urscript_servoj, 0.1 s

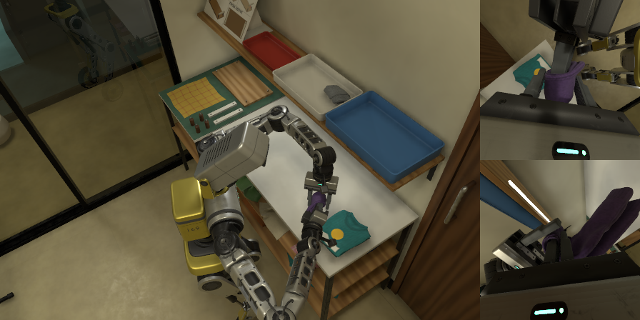R joints 107 74 -115 136 36 1 -20, 399 -85 1093, 47 87 -16, -38 4 -92, 5. L joints 106 6 -85 81 -64 87 -41, 394 -87 1088, -14 -25 -96, -88 47 1, 54. Torso joints 403. Base. Camera 88 -870 2331, 4 65 -76, 98 -18 -11
servoj([1.8642, 1.2979, -2.0146, 2.3746, 0.6368, 0.0109, -0.3424]) # right
rq_move(244) # right
servoj([1.8417, 0.1099, -1.4813, 1.4077, -1.1247, 1.5189, -0.7232]) # left
rq_move(130) # left
set_torso([0.403])
set_base([0.000, 0.000, 0.0000])

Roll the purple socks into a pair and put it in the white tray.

servoj([1.8750, 1.2965, -2.0263, 2.3748, 0.8451, 0.0124, -0.1144]) # right
rq_move(255) # right
set_base([0.000, 0.000, 0.0002])
